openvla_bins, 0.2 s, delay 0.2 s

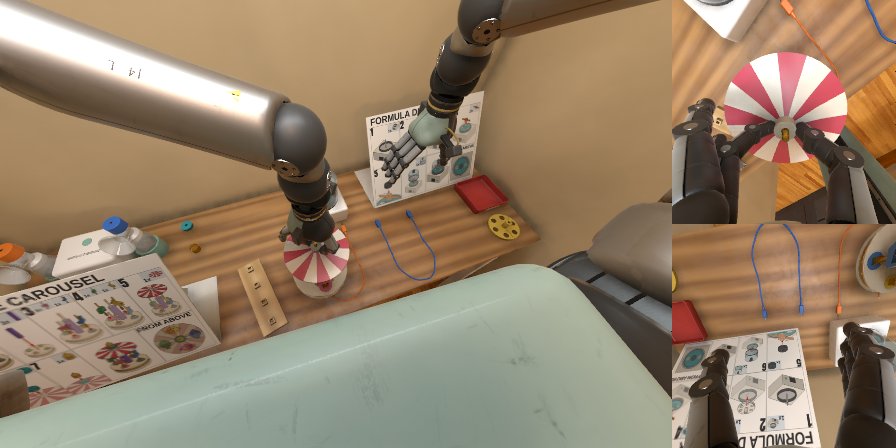R 200 -143 553, 0 52 86, -96 23 -14, 126, tips 0 -75 145, 23 74 147, 0 74 147, -23 74 147. L -48 49 523, -2 51 86, 86 44 -24, 19, tips 0 21 145, 23 -82 144, 0 -16 146, -23 -77 145. Base. Camera 667, 0 -52 -86

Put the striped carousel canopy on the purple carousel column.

128 128 128 128 128 128 255 128 128 128 128 128 128 128 128 128 128 128 128 128 129 130 128 128 128 10 128 128 128 128 128 128 128 128 128 128 128 128 128 128 128
